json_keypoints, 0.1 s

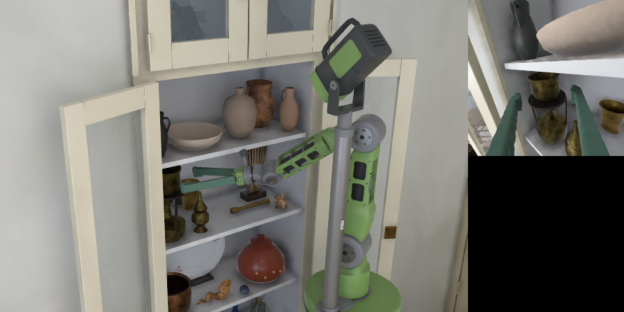R 569 360 250, 71 68 -18, 69 -72 0, 140. Camera -1106 1292 1057, 78 -52 -35, -56 -83 1
{"arm": {"points": [484.2, 278.3, 271.6, 514.0, 417.7, 250.3, 624.8, 302.3, 250.7]}}

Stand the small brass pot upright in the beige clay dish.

{"arm": {"points": [484.5, 278.0, 271.8, 514.3, 417.5, 250.5, 625.1, 302.1, 250.7]}}
